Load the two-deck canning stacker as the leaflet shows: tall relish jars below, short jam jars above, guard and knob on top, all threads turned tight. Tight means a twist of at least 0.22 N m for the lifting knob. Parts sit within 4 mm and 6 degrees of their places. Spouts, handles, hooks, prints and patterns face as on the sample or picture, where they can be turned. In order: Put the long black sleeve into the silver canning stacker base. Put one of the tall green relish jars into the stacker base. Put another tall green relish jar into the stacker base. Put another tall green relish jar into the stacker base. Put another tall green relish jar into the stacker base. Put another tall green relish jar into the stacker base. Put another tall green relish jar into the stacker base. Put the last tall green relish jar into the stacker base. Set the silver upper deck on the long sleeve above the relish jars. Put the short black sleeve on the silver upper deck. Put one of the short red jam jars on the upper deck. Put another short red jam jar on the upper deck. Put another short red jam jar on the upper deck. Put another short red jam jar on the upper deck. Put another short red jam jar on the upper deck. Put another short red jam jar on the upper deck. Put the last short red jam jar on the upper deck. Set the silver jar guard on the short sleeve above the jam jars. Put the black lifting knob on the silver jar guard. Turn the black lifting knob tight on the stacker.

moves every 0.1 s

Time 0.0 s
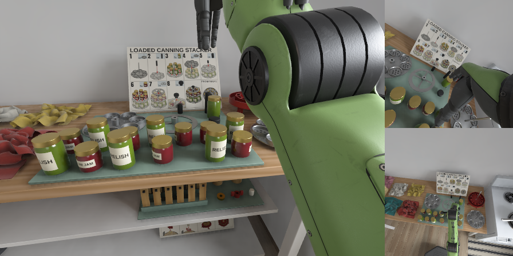C525 R507498365500600500501500600096t515488623i521606624m504606625r487607622e524504295 E500525

hold
R500499500
R500497500e500497500
R500493500e500493501
R500489500e500490501
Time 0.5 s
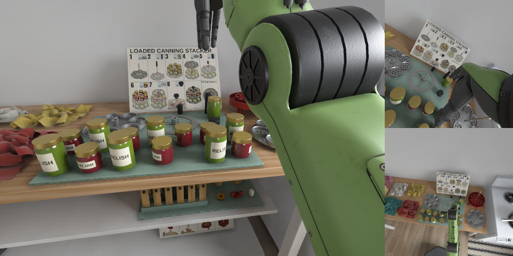C525 R507498365500600500501500600096t515488623i521606624m504606625r487607622e524504295 E500525

R500486500e500486500
R500483500e500483500
R500479500e500479499
R500476500e500475498
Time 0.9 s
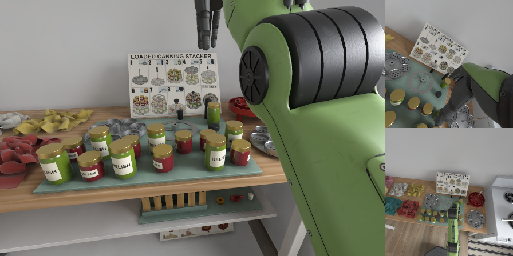C525 R507498365500600500501500600096t515488623i521606624m504606625r487607622e524504295 E500525

R500474500e500472495
R499471500e500469493
R499471501e500471494
R499473501e500474497
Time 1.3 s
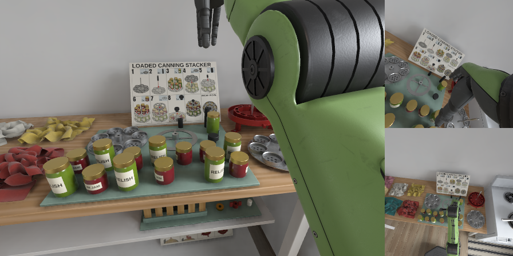C525 R507497365500600501501499600096t515488623i521606624m504606625r487607622e524500293 E500525

R500476501e500477500
R500476501e500477500
R500476501e500477500
R500474501e500475498
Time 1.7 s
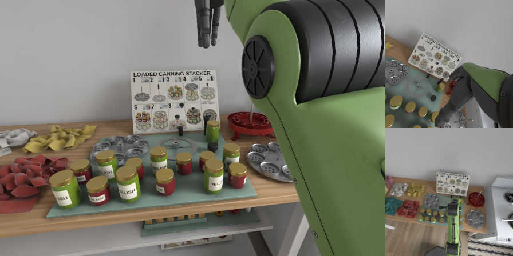C525 R507497365500600501501499600096t515488623i521606624m504606625r487607622e524502293 E500525

R500474501e500475499
R499474501e500476499
R499475501e500476500
R499477501e500478501
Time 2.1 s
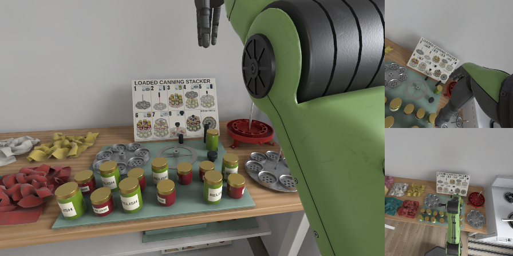C525 R507497365500600501501499600096t515488623i521606624m504606625r487607622e524502293 E500525

R500476501e500477500
R500475501e500476499
R500474500e500475499
R499474500e500476499
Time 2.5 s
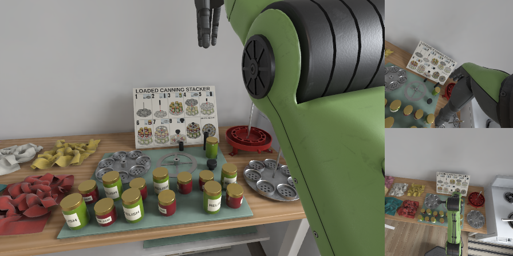C525 R507497365500600501501499600096t515488623i521606624m504606625r487607622e524502293 E500525

R499476501e500477500
R500476501e500477500
R500475501e500476500
R500474500e500476499
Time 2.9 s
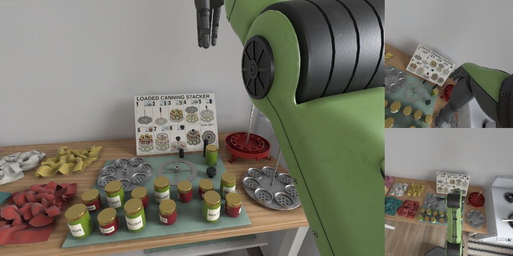C525 R507497365500600501501499600096t515488623i521606624m504606625r487607622e524502293 E500525

R499474500e500476499
R499475501e500476500
R500476501e500477500
R500475501e500476499
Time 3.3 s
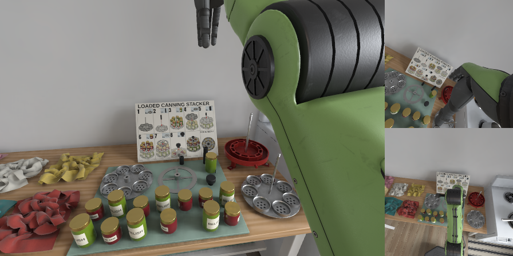C525 R507497365500600501501499600096t515488623i521606624m504606625r487607622e524502293 E500525

R500474501e500475498
R500475500e500476500
R499476500e500478501
R499475501e500476500
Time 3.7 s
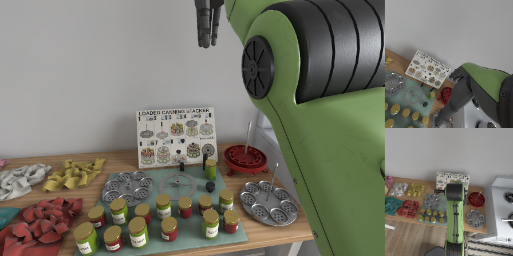C525 R507497365500600501501499600096t515488623i521606624m504606625r487607622e524502293 E500525

R500475501e500475498
R500475501e500476499
R500475501e500476499
R500475501e500477500
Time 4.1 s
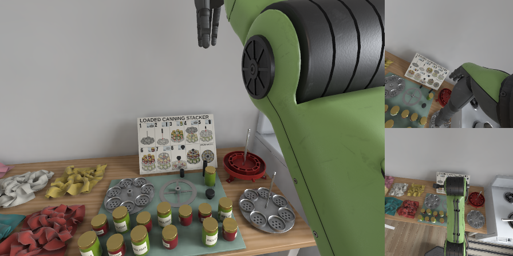C525 R507497365500600501501499600096t515488623i521606624m504606625r487607622e524502293 E500525

R500477501e500479502
R499480500e500483506
R499484500e500487507
R500488501e500490504
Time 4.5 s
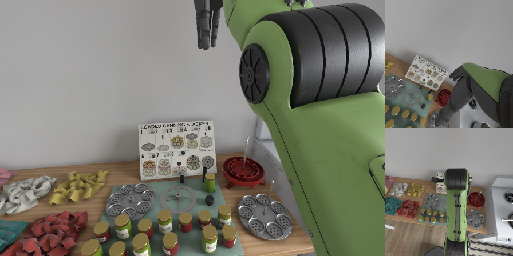C525 R507498365500600500501500600096t515488623i521606624m504606625r487607622e524504295 E500525

R500492500e500492501
R500495499e500495499
R500498499e500498499
hold
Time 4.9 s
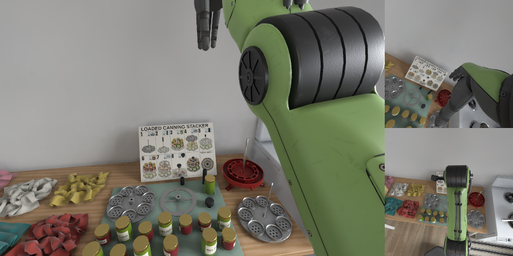C525 R507499365500600500501500600096t515488623i521606624m504606625r487607622e524504295 E500525

hold
R500499500
R500496500e500496500
R500491499e500492501
R500486500e500487501
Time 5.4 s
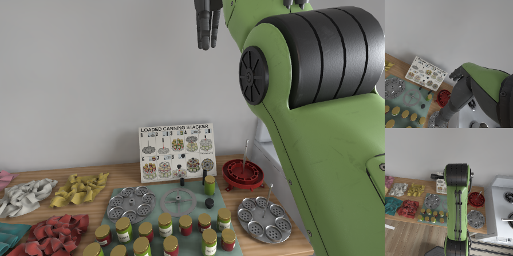C525 R507498365500600500501500600096t515488623i521606624m504606625r487607622e524505295 E500525

R500482500e500482500
R500477500e500476497
R500473500e500471494
R500471500e500469493
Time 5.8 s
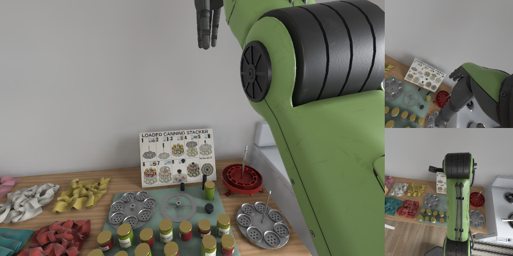C525 R507498365500600500501500600096t515488623i521606624m504606625r487607622e524504294 E500525

R499472500e500472496
R499474501e500475498
R499474501e500475498
R500474501e500475499
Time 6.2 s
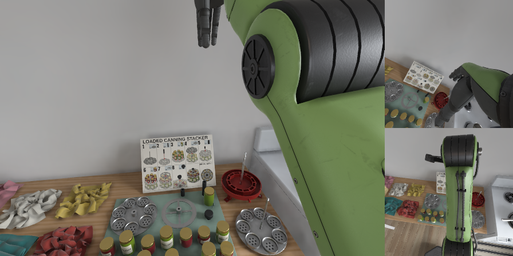C525 R507497365500600501501499600096t515488623i521606624m504606625r487607622e524503292 E500525

R500475500e500476500
R500476501e500477500
R500476501e500477500
R499475501e500476500
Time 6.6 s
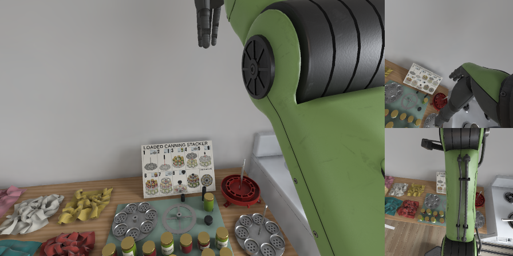C525 R507497365500600501501499600096t515488623i521606624m504606625r487607622e524503293 E500525

R499475501e500477500
R499475501e500477500
R500474500e500476499
R500475500e500476499
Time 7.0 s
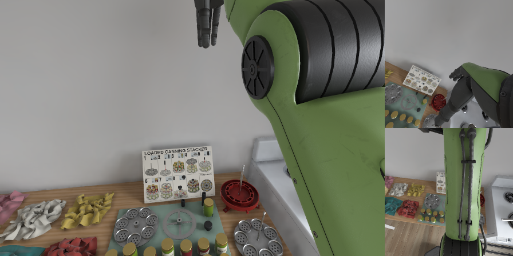C525 R507497365500600501501499600096t515488623i521606624m504606625r487607622e524503293 E500525

R500475501e500476499
R500476501e500477500
R500475501e500476499
R499475501e500476500
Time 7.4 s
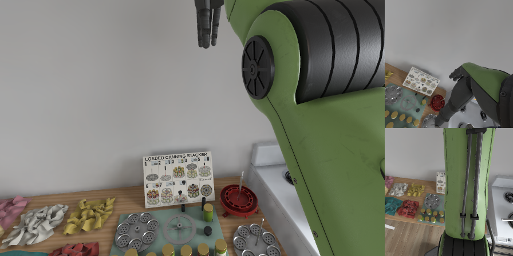C525 R507497365500600501501499600096t515488623i521606624m504606625r487607622e524503293 E500525

R499474500e500476499
R499476500e500478501
R500480500e500482505
R500485501e500488507
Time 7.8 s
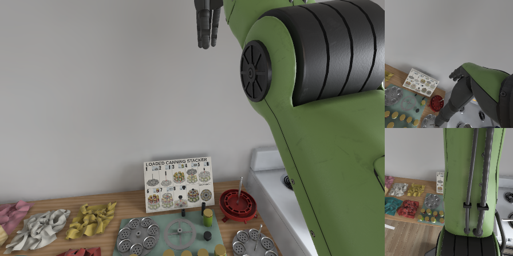C525 R507498365500600500501500600096t515488623i521606624m504606625r487607622e524504294 E500525

R500491502e500492504
R500496501e500496501
hold
hold
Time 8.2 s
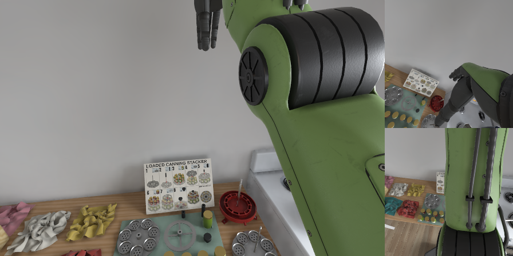C525 R507499365500600500501500600096t515488623i521606624m504606625r487607622e524504295 E500525

E496506
R500499499 E479526
E454558
E429588
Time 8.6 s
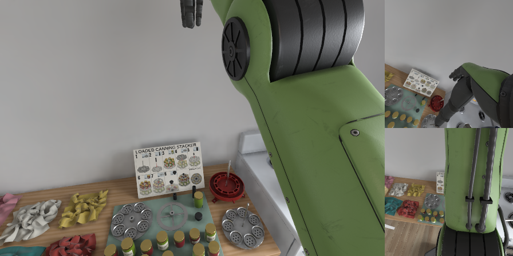C533 R493496366500600500491500600096t515488623i521606624m504606625r487607622e518501298 E494533

E416605
E420599
E441574
hold
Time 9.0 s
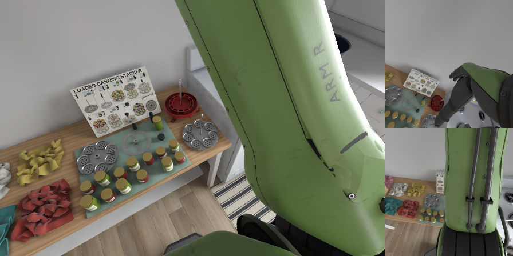C555 R451488362500600500461500592096t515488623i521606624m504606625r487607622e496494305 E477555

hold
hold
hold
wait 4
Ri501500500r500489501
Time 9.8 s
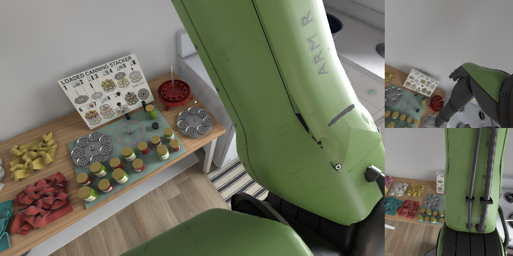C557 R447488361500600500458500591096t515488623i521606624m504606625r487606622e494493305 E475557

Ri502500500m501500500r500458494
Ri502500500m502500500r502437467
Rm502500500r503449447
Rr502477457
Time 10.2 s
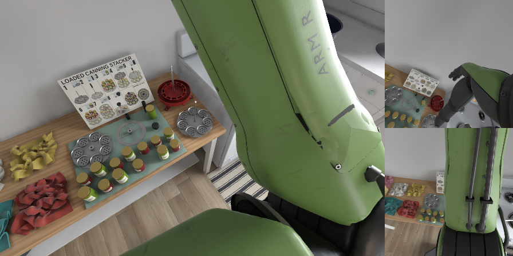C557 R447488361500600500458500591096t515488623i523606624m506606625r490540581e494493305 E475557

Rr501496479
Rr500499493
Rr500500495
B500500503
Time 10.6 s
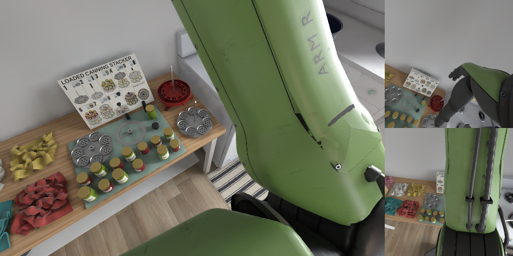C557 R447488361500600500458500591096t515488623i523606624m506606625r490540567e494493305 E475557

B500500511
B500500522
B500500534
R497500499 B500500545
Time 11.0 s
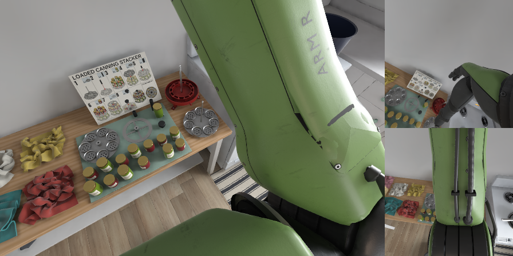C557 R448488361500600500458500591096t515488623i523606624m506606625r490540566e494493305 E475557

B500500555
B500500563
R499500499 B500500569
R499500499 B500500575
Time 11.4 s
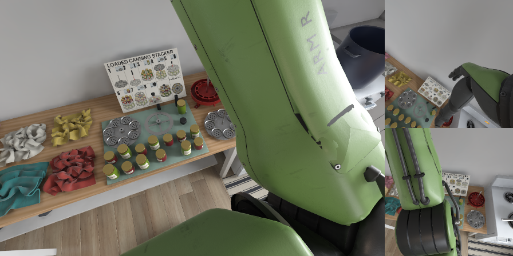C557 R447488361500600500458500591096t515488623i523606624m506606625r490540566e495493305 E475557

B500500579
B500500582
B500500584
B500500584
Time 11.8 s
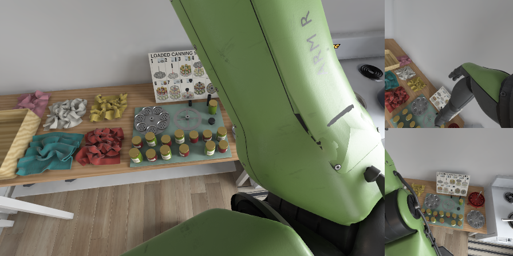C557 R447488361500600500458500591096t515488623i523606624m506606625r490540566e493493305 E475557

B500500581
B500500577
B500500572
B500500565
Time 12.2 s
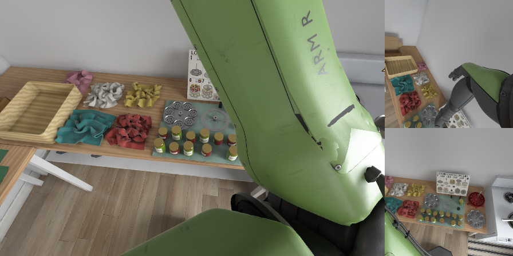C557 R447488361500600500458500591096t515488623i523606624m506606625r490540566e495493305 E475557

B500500557
B500500548
B500500538
R502499500 B500500527
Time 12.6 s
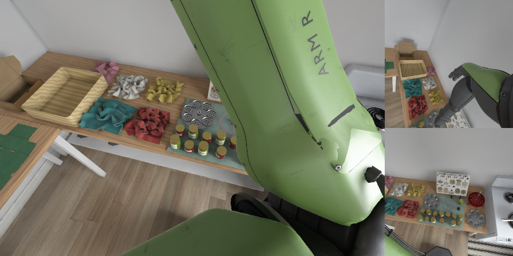C557 R447488361500600500458500591096t515488623i523606624m506606625r490540566e494493305 E475557

B500500516
R503500501 B503500506
B513500500
B529500499
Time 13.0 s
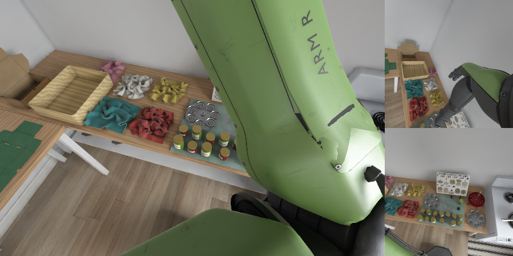C557 R448487361500600500458500591096t515488623i523606624m506606625r490540566e493493306 E475557

B544500499
B551500499
B549500499
B538500500
